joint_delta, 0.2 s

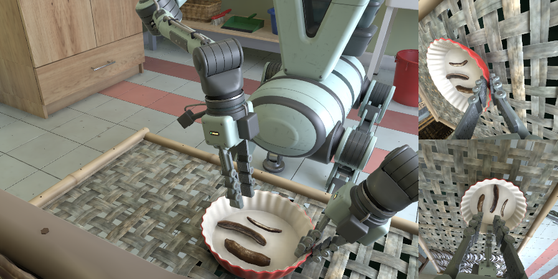R joints 60 14 -71 74 67 -81 -30, 591 46 479, 1 23 -97, -100 10 2, 26. L joints 45 42 -64 75 86 -65 21, 574 178 386, 0 -45 -89, 0 89 -45, 7. Torso joints 123. Camera 1060 247 896, -74 -43 -52, -51 86 2

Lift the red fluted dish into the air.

R500500500499500500499500 L501496497494497499501512
